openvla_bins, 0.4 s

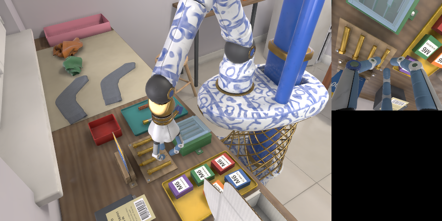R 0 134 739, 6 75 66, 46 57 -68, 24, tips 0 -24 146, 16 9 145, -16 9 145. Base. Camera 675, -8 -74 -66

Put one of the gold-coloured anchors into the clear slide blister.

128 142 139 128 128 128 54 128 126 130 133 131 130 123 131 130 128 128 128
